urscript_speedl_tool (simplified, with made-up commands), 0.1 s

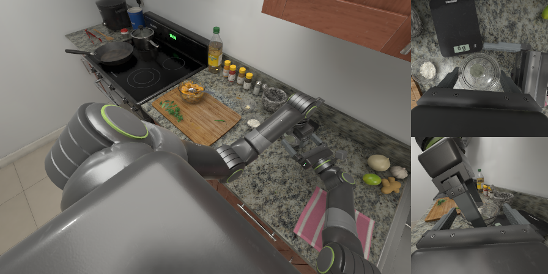R 362 563 401, -41 0 91, 91 0 41, 110. L 355 568 413, 32 94 14, 42 -1 -91, 90. Camera 1631, 0 81 58, 100 0 0

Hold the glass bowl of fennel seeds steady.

right: speedl(in_tool([0.000, 0.003, 0.046, 0.00, 0.00, 0.00]), a=5)
right: rq_move(0)
left: speedl(in_tool([0.000, 0.000, 0.000, 0.00, 0.00, 0.00]), a=5)
left: rq_move(64)
